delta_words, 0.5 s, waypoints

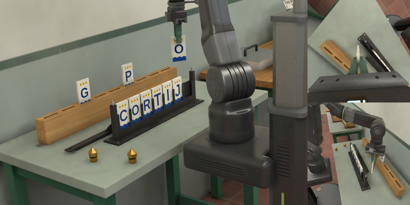R 68 415 2005, 0 100 0, 27 0 -96, 7. Base. Camera 671, -2 32 95, 100 7 0

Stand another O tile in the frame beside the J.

R right 19 down 24 near 57 ccw 35 close 1 B500500500
